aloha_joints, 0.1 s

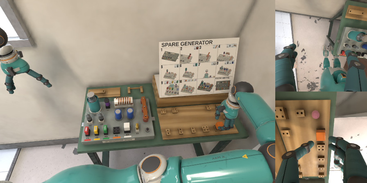R joints 87 133 -79 97 -63 76 -14, 311 -626 903, 0 1 -100, -100 4 0, 38, tips 0 -28 145, 12 27 146, -12 27 147. L joints 147 71 -84 85 -62 109 -40, 507 216 1110, 0 0 -100, 0 -100 0, 126, tips 0 75 145, 12 -74 147, -12 -74 147. Torso joints 363. Base. Camera -43 -159 1621, 65 -10 -75, -17 -99 -1
[2.558, 1.235, -1.466, 1.481, -1.084, 1.905, -0.705, 1.00, 0.000, 0.075, 0.145, 0.012, -0.074, 0.147, -0.012, -0.074, 0.147, 1.526, 2.322, -1.381, 1.689, -1.101, 1.330, -0.238, 0.30, 0.000, -0.028, 0.145, 0.012, 0.027, 0.146, -0.012, 0.027, 0.147, 0.363, 0.000, 0.000, 0.000]

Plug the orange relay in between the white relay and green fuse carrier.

[2.557, 1.235, -1.466, 1.480, -1.084, 1.905, -0.705, 1.00, 0.000, 0.075, 0.145, 0.012, -0.074, 0.147, -0.012, -0.074, 0.147, 1.515, 2.312, -1.389, 1.655, -1.102, 1.324, -0.231, 0.30, 0.000, -0.028, 0.145, 0.012, 0.027, 0.147, -0.012, 0.027, 0.147, 0.363, 0.000, 0.000, 0.000]
